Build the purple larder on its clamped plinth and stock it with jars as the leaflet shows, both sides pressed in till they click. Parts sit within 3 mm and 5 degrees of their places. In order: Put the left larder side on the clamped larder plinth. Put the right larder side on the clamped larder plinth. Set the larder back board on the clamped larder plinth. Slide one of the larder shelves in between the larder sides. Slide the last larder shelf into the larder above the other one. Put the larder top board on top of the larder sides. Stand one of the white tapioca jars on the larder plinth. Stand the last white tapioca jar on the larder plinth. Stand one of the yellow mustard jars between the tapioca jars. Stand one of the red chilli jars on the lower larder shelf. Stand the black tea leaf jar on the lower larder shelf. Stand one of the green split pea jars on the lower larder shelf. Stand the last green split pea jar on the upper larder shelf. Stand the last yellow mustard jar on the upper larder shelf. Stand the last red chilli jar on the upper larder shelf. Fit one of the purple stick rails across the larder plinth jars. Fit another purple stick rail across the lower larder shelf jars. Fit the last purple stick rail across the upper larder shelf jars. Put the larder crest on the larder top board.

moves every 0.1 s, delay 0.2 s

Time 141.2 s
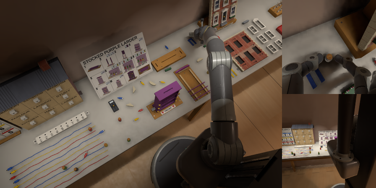C568 R612816499506579561600494498028t500473676i530625657m500525678r470625657e594710374

Rt500511500m500489500
Rt500502500i500498502m500496499r500498502
Rt500502500i500501500m500498500r500500501
Rt500505500m500496500
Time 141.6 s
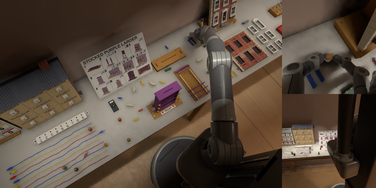C568 R613816499506579561600494498018t500478676i530625657m500519678r470625657e594709374

Rt500505500m500496500
hold
Rt500501500
Rt500503498i500497503m500494497r500498501
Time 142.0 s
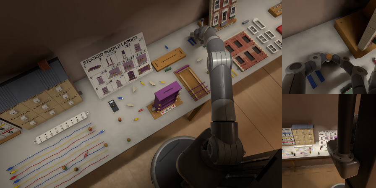C568 R612816499506579561600494498013t500481676i530624657m500517678r470623658e594709374

Ri500494505r500495504
Rt500504499i500492506m500493498r500494505
Rt500504499i500493505r500497502
R500498500i500493505r500499501
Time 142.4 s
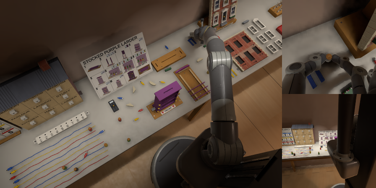C568 R613816499506579561600494498012t500481676i530620661m500516677r470617664e594709374

R500493500i500492505
R500487500i500492505
R500481500i500493505r500501499
R500478500
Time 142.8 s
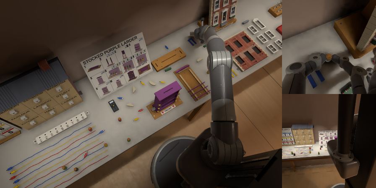C568 R613813499506579562600494498012t500481676i530610668m500516678r470614666e594707374

R500481500
R500486500r500498501
R500492500
Ri500500499r500496502
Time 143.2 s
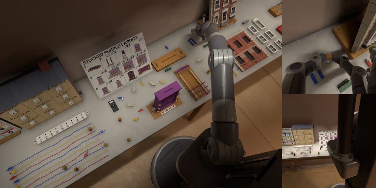C568 R613805500506579562600494498012t500481676i530606671m500516678r470613666e594702373

Rr500496502
Ri500499500r500495503
hold
hold
R499500500
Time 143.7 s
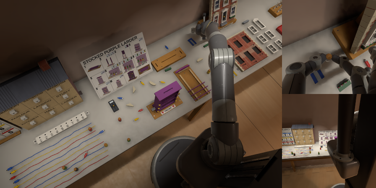C568 R613804499506579561600494498012t500481676i530605671m500516678r470607670e593701372

R499500501
hold
hold
hold
R495498493500499500500
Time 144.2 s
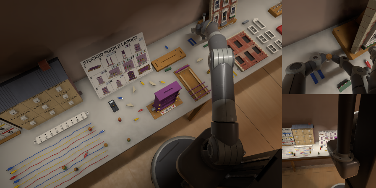C568 R612804500506579561600494498012t500481676i530605671m500516678r470606671e593701372

R488496484500498500500
R481493474500497500500
R474491465500496500500
R470490459500495500500
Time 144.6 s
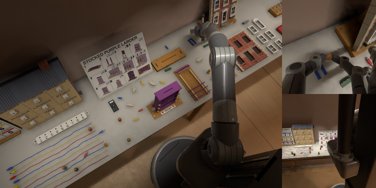C568 R609803495505578562600494500012t500481676i530605671m500516678r470606671e593697371

R467490456499494500500
R467490455499494500500
R467490455499494500500
R466490455499494500500
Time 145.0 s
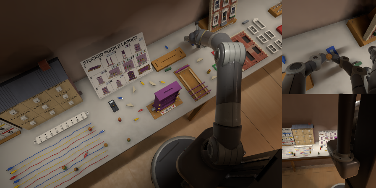C568 R595799477500578562599493508012t500481676i530605671m500516678r470606671e592678363

R466490455499494501500
R466490455499494501500
R467490456499494500500
R469491459499495500500e490478480
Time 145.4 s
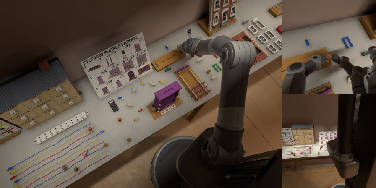C568 R579794457495578562598493517012t500481676i530605671m500516678r470606671e592664354

R472492463499495501500e490482482
R480494473499496500500e494487486
R487496483499498500500e497493492
R494499493e499497496
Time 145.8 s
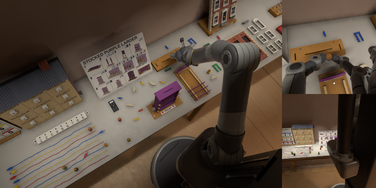C568 R566790440490578561597493524012t500481676i530605671m500516678r470606671e588654345

R498500499e500499499
R500500500
R500500500500499500500
hold
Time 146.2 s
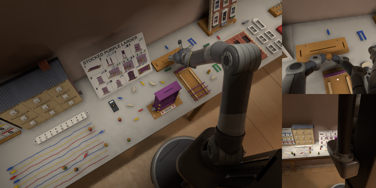C568 R564789437489579561597494525012t500481676i530605671m500516678r470606671e587652343

hold
hold
B493500500
B482500500
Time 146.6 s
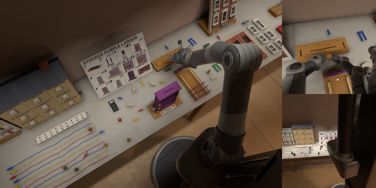C568 R564789437489579561596493526012t500481676i530605671m500516678r470606671e588652343

B469500500
B458500500
B449500500
B443500500
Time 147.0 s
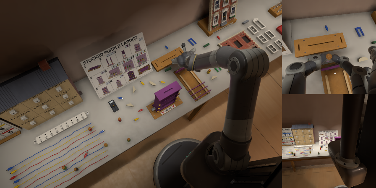C568 R570789429489579561596493526012t500481676i530605671m500516678r470606671e593652337

B440500500
B439500500
B440500500
B445500500
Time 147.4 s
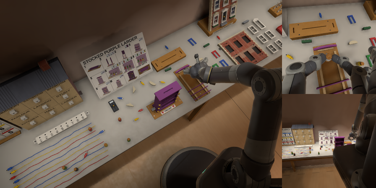C568 R589789408489579561596494526012t500481676i530605671m500516678r470606671e614652314

B453500500
B462500500
B474500500
B487500500
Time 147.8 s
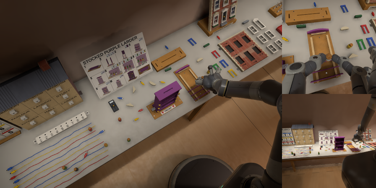C568 R603789392489579561596494526012t500481676i530605671m500516678r470606671e628652298

hold
hold
hold
hold
